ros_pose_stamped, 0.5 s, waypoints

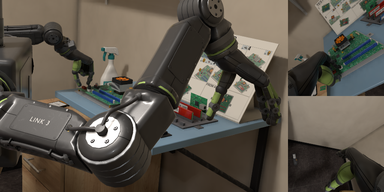R 536 -243 994, 0 0 -100, 100 0 0, 96, tips 15 -12 123, 21 106 124, 4 106 125, -13 107 122, -28 104 102. L 235 556 832, 8 5 -100, -86 -51 -9, 11, tips 15 -28 124, 15 -64 126, 6 -43 74, -10 -40 66, -21 -39 60. Base. Camera 232 -997 1253, 14 95 -28, 99 -13 7
right_pose: {position: {x: 0.5363, y: -0.2434, z: 0.9936}, orientation: {x: -0.707, y: -0.707, z: 0.000, w: 0.001}}
right_gripper: {position: 0.0960}
right_thumb: {thumb_x: 0.0150, thumb_y: -0.0120, thumb_z: 0.1231}
right_index: {index_x: 0.0211, index_y: 0.1056, index_z: 0.1242}
right_middle: {middle_x: 0.0040, middle_y: 0.1063, middle_z: 0.1253}
right_ring: {ring_x: -0.0125, ring_y: 0.1067, ring_z: 0.1216}
right_little: {little_x: -0.0281, little_y: 0.1044, little_z: 0.1022}
left_pose: {position: {x: 0.2355, y: 0.5558, z: 0.8321}, orientation: {x: -0.868, y: 0.495, z: -0.024, w: 0.040}}
left_gripper: {position: 0.0106}
left_thumb: {thumb_x: 0.0149, thumb_y: -0.0281, thumb_z: 0.1243}
left_index: {index_x: 0.0151, index_y: -0.0643, index_z: 0.1257}
left_middle: {middle_x: 0.0062, middle_y: -0.0431, middle_z: 0.0742}
left_ring: {ring_x: -0.0102, ring_y: -0.0401, ring_z: 0.0661}
left_little: {little_x: -0.0210, little_y: -0.0387, little_z: 0.0598}
base: {forward: 0.0000, left: 0.0000, turn_left: 0.000}

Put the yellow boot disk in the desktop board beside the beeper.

right_pose: {position: {x: 0.5371, y: -0.2412, z: 0.9941}, orientation: {x: -0.707, y: -0.707, z: 0.001, w: 0.000}}
left_pose: {position: {x: 0.2366, y: 0.5549, z: 0.8422}, orientation: {x: -0.868, y: 0.496, z: -0.016, w: 0.027}}
left_gripper: {position: 0.0112}
left_thumb: {thumb_x: 0.0149, thumb_y: -0.0282, thumb_z: 0.1243}
left_index: {index_x: 0.0152, index_y: -0.0657, index_z: 0.1253}
left_middle: {middle_x: 0.0061, middle_y: -0.0431, middle_z: 0.0744}
left_ring: {ring_x: -0.0103, ring_y: -0.0403, ring_z: 0.0654}
left_little: {little_x: -0.0207, little_y: -0.0387, little_z: 0.0598}
